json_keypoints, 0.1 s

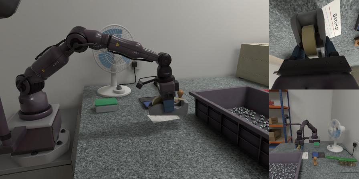R 528 -169 84, 14 -3 -99, 22 98 0, 58. Camera 253 -760 361, 22 92 -32, 97 -23 0
{"arm": {"points": [511.6, -165.2, 202.4, 519.3, -206.7, 83.5, 536.4, -130.7, 83.6]}}

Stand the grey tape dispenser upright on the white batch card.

{"arm": {"points": [514.8, -137.7, 203.4, 529.6, -162.8, 84.5, 533.1, -114.7, 84.6]}}
